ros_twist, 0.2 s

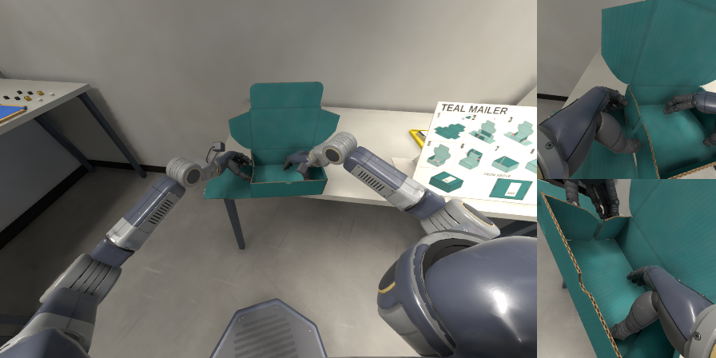R 528 -238 795, 3 0 -100, 93 38 3, 96, tips 16 -11 122, 21 106 124, 4 107 125, -13 106 122, -28 105 102. L 573 -66 833, -8 -74 -67, -99 10 0, 73, tips 14 -3 124, 21 -90 126, 5 -91 125, -13 -91 121, -28 -93 108. Base. Camera 108 -20 1295, 65 -17 -74, -25 -97 0

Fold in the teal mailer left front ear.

right_twist: {linear: {x: 0.000, y: 0.000, z: 0.000}, angular: {x: 0.00, y: 0.00, z: 0.00}}
right_gripper: {position: 0.087}
right_thumb: {thumb_x: 0.000, thumb_y: 0.000, thumb_z: 0.000}
right_index: {index_x: 0.000, index_y: 0.000, index_z: 0.000}
right_middle: {middle_x: 0.000, middle_y: 0.000, middle_z: 0.000}
right_ring: {ring_x: 0.000, ring_y: 0.000, ring_z: 0.000}
right_little: {little_x: 0.000, little_y: 0.000, little_z: 0.000}
left_twist: {linear: {x: -0.050, y: -0.108, z: 0.004}, angular: {x: 0.01, y: 0.01, z: -0.56}}
left_gripper: {position: 0.071}
left_thumb: {thumb_x: -0.001, thumb_y: -0.007, thumb_z: 0.000}
left_index: {index_x: 0.000, index_y: 0.000, index_z: 0.000}
left_middle: {middle_x: 0.000, middle_y: 0.000, middle_z: 0.000}
left_ring: {ring_x: 0.000, ring_y: 0.000, ring_z: 0.000}
left_little: {little_x: 0.000, little_y: 0.000, little_z: 0.000}
cmd_vel: {linear: {x: 0.000, y: 0.000}, angular: {z: 0.00}}
